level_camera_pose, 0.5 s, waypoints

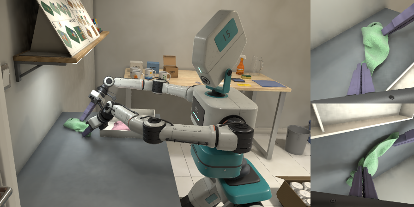R -377 594 1371, -49 74 -46, -10 -57 -81, 3. L -329 613 1230, -61 71 36, 50 0 87, 2. Base. Camera 632, 2 33 94, 100 -5 0
R406648593451574454490443419003 L418653558439571536550500587002 B500500500

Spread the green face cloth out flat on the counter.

R407642591448575459480443420004 L419645554439571534544495590003
